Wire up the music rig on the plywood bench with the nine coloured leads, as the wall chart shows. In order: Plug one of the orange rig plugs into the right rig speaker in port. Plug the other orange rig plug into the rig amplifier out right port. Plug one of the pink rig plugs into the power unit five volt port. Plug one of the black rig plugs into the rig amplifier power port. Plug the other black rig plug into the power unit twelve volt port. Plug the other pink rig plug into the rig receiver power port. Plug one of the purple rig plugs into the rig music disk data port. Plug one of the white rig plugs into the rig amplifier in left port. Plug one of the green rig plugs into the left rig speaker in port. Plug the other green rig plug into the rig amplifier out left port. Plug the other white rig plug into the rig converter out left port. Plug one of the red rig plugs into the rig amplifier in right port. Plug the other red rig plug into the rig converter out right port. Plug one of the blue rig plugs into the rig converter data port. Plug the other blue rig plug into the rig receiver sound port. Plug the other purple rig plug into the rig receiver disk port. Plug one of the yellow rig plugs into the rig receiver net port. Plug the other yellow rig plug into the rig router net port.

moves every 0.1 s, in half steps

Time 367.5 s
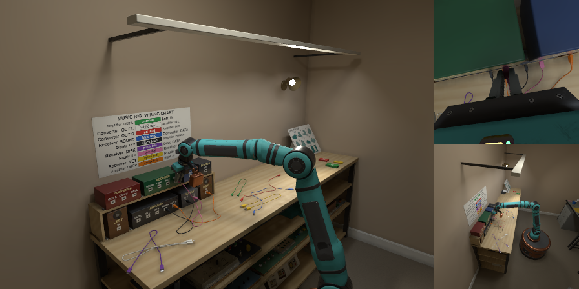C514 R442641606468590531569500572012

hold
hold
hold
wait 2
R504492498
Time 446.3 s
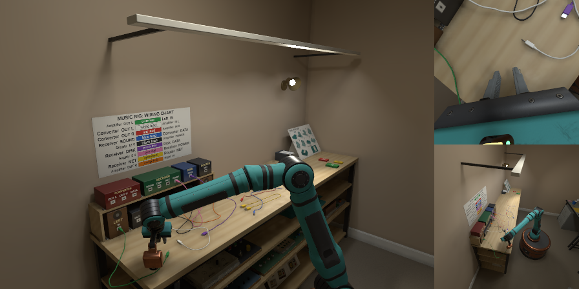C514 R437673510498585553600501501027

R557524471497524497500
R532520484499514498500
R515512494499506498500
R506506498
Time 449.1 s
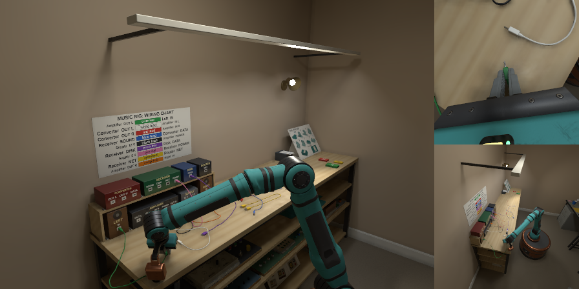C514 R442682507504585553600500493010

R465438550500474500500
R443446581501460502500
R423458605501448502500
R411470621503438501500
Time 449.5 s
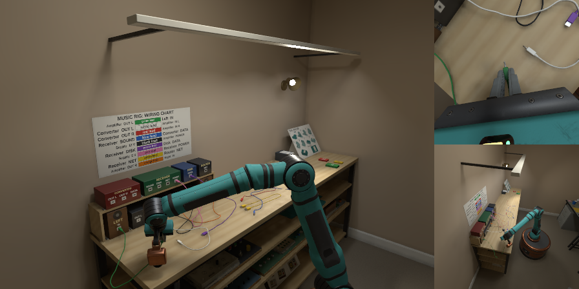C514 R434673518494585552599500513010

R403478629503434503500
R402482631503432503500
R400488632503432503500
R404500626503436503500
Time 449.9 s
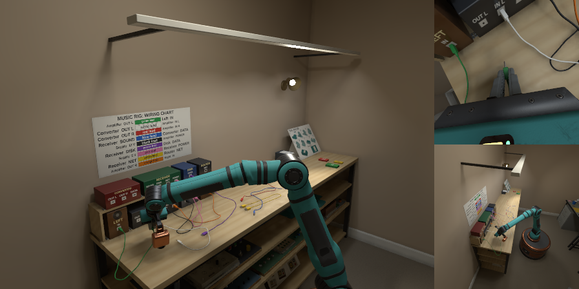C514 R418671540475585547588499548010

R412512614502444504500
R429522589502458504500
R450526565502472504500
R469522539
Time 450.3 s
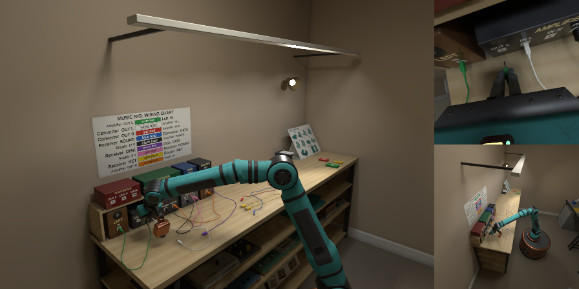C514 R406674556462584539572500570010

R483516521
R491510510
hold
R500498504
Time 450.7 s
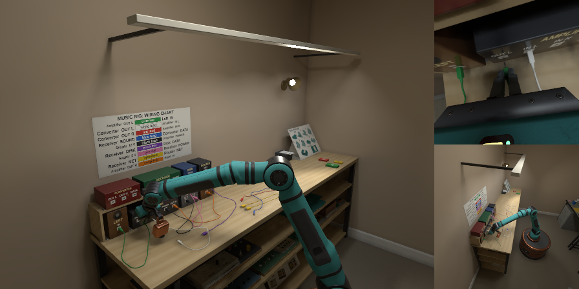C514 R403676559461584538570500572010

hold
hold
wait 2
R501498502
R499498503
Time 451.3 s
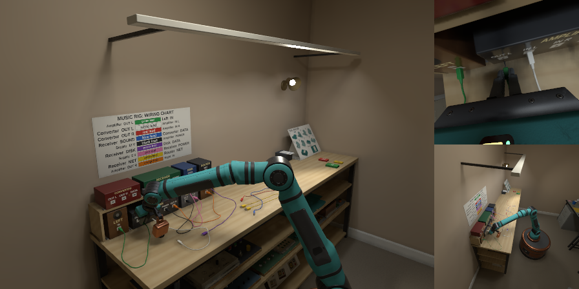C514 R403676559461584538570500572010

R494498507
R491498510500498500500
R488496514
R487496514
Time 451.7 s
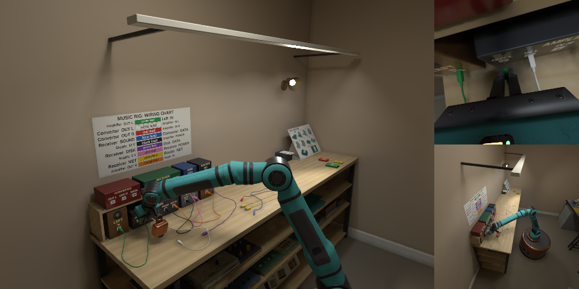C514 R401677561461584538569500572010

R487496514
R485498515500500500500
R485498515
R485498515
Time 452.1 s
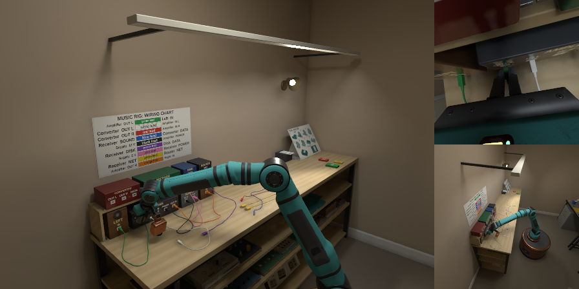C514 R399676562461584537569500572010

R485498515
hold
R494498507
R498498505
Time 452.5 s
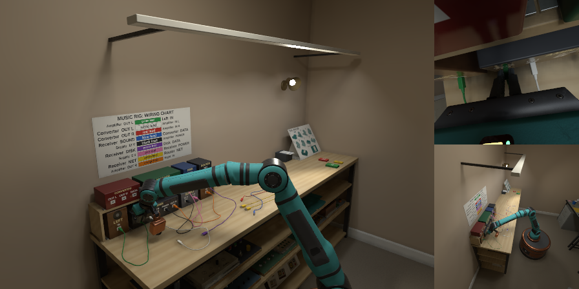C514 R399676563462585537569500572010

R501498502
R502498499
R504498498
hold
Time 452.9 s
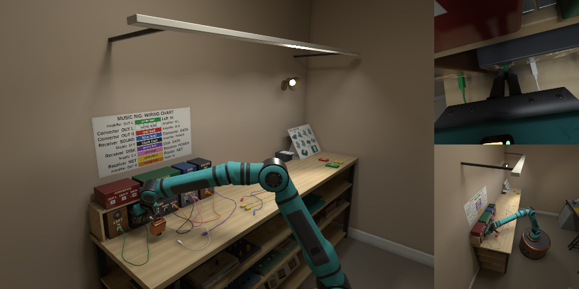C514 R399676563461584537569500572010

R503498501
hold
hold
R503498501500500500513
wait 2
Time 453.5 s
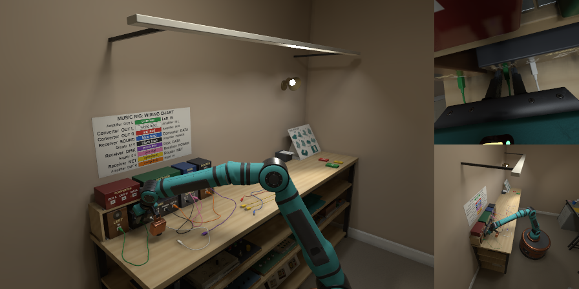C514 R399677563461584538569500572023

hold
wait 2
R504492498
R507484497
R517470488
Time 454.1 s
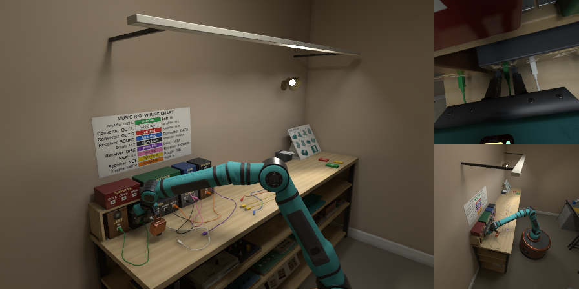C514 R399676563461584538569500572023

R530458478500500500504
R552454464499502498500
R575460452497502497500
R604476438494504496500
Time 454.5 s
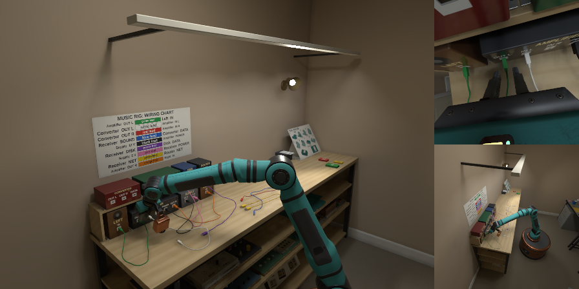C514 R406670557462584537570500572027

R627490426493504494500
R643502417492504492500
R652508413492504491500
R653516415491504489500
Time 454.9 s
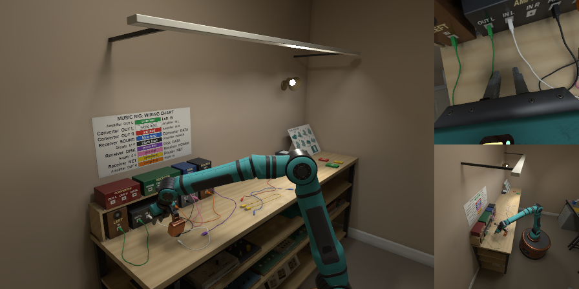C514 R427669544465587535571500570027

R647520417489504490500
R626526428492504491500
R602528443493504494500
R567528463496502495500
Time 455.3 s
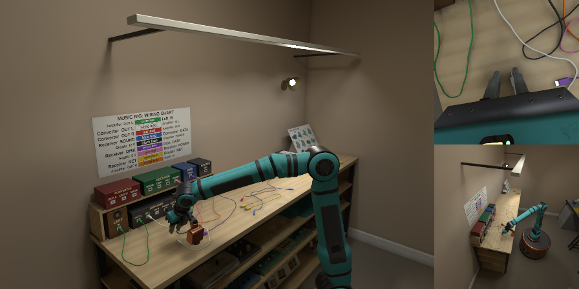C514 R448673532470590532573500569027

R537524480
R516516491
hold
hold
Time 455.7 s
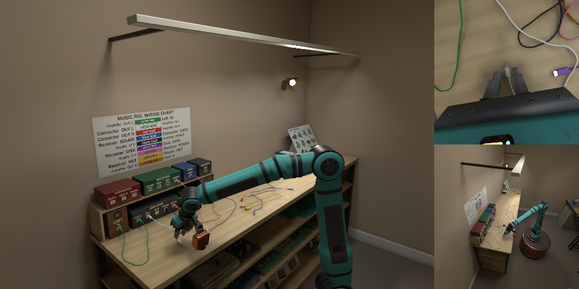C514 R453677529471591531573500569027

hold
R504502500
R504508500
R506520499
R506530498500498500500
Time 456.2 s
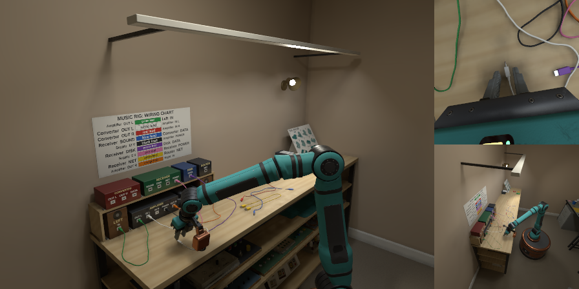C514 R453678529471591531573500569027

R506534498
R504532498
R503522501
R503512501
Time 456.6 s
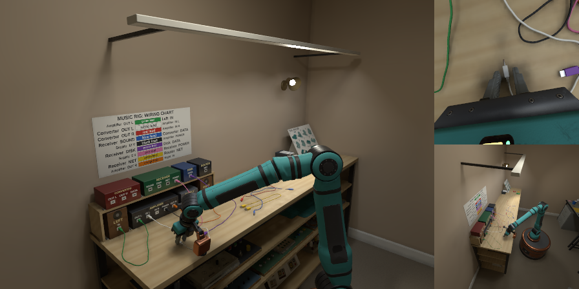C514 R453684528471591531572500569027

R503504501
hold
hold
R503498501498500501473
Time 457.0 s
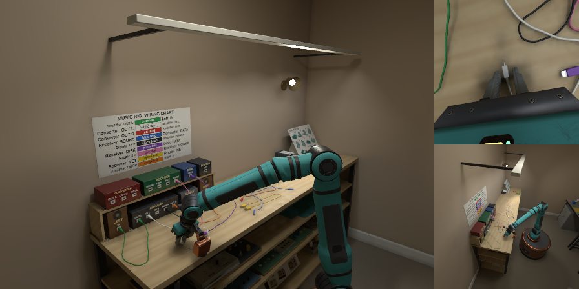C514 R454685528471591531572500569027

hold
hold
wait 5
R502492499
R502486499
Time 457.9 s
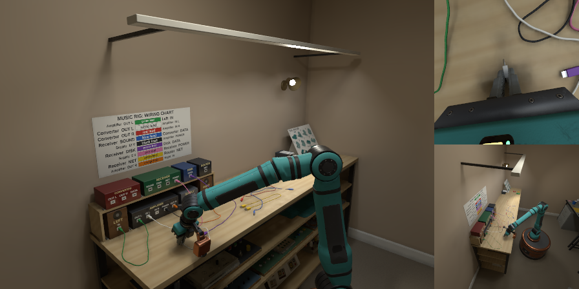C514 R454685529471591530572500569010

R500470500
R494452501
R475430502
R449416502
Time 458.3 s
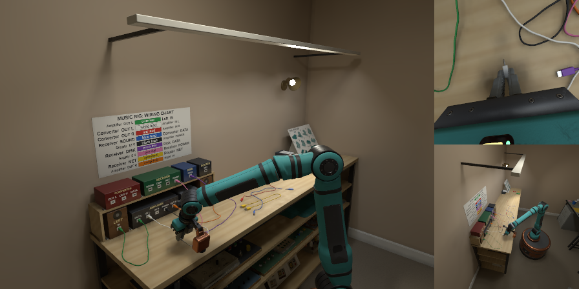C514 R453680528471591530572501569010

R415410504
R389410504503498501500
R372412505
R363414505
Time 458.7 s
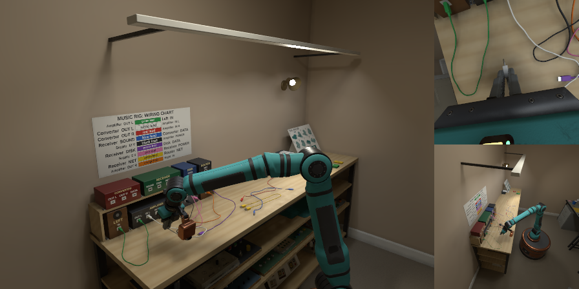C514 R436664529471591530572500570010

R358416504502496504500
R356418505
R355420506
R355422508502498504500
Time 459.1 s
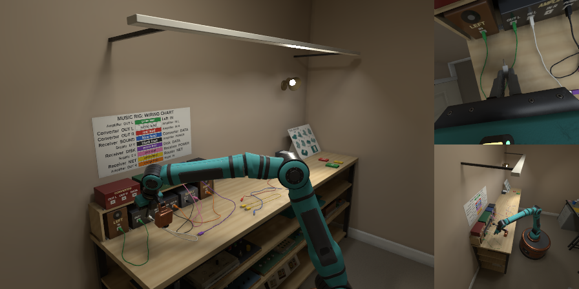C514 R412651530470591530571500571010

R363432511
R376444514502496504500
R402462516
R430478515
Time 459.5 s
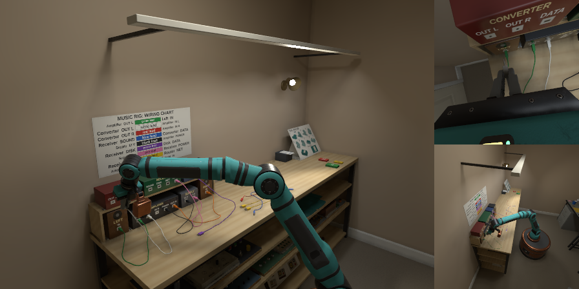C514 R393642532469590530570500572010

R460490513
R479496511
R491498508
R496500506
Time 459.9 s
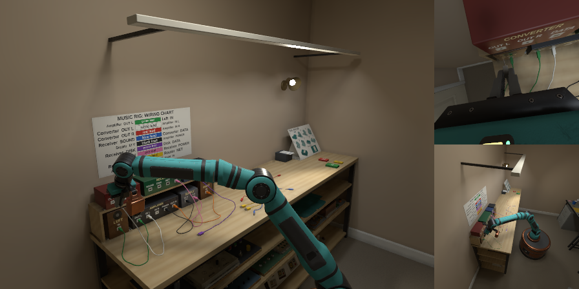C514 R385641534468590530569501572010

hold
hold
R501496502
hold
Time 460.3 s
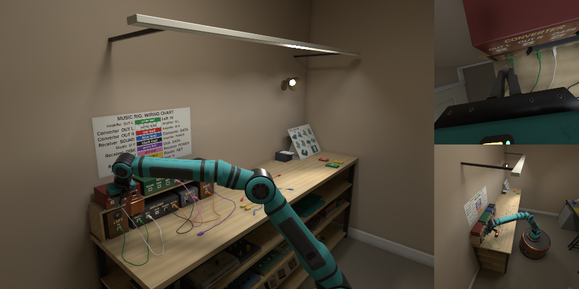C514 R385641535468590530569501572010

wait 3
R503496501
R500496504
R497496508501500497500
R491496510
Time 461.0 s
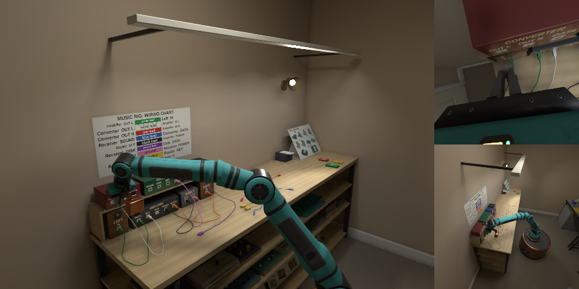C514 R384641535468590530569500572010

R490496513
R488496514
R488496514
R488496514
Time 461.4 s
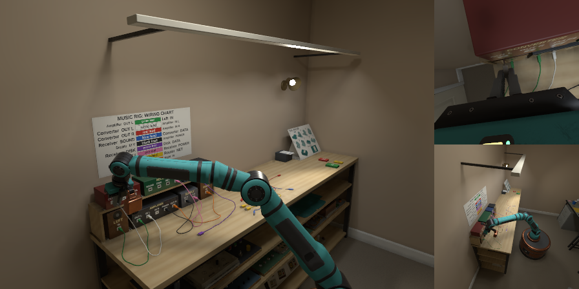C514 R382641537469590530569499572010

R488498514
R489496516
R487498516
R486498517
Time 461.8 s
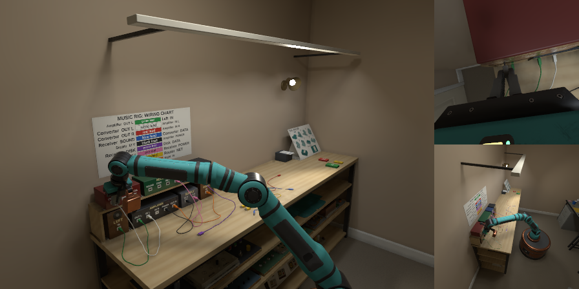C514 R380641539469590530569499572010

R486498517
R484498518
R487498514
R490498511502500504500
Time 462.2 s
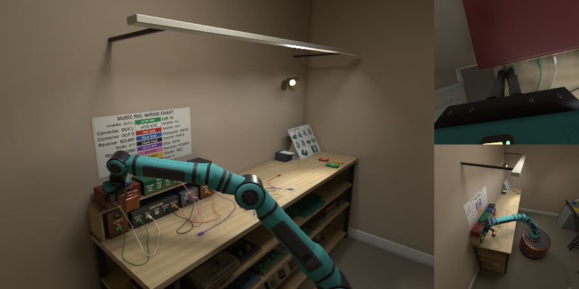C514 R379641540471591529569499572010

R493498509
R496498506
R499498503
R503498501
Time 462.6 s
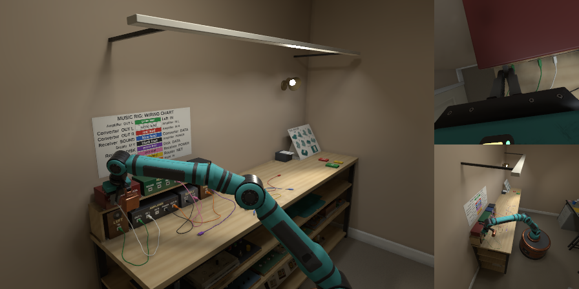C514 R379641540471591529570499572010

hold
hold
hold
hold
R503498501
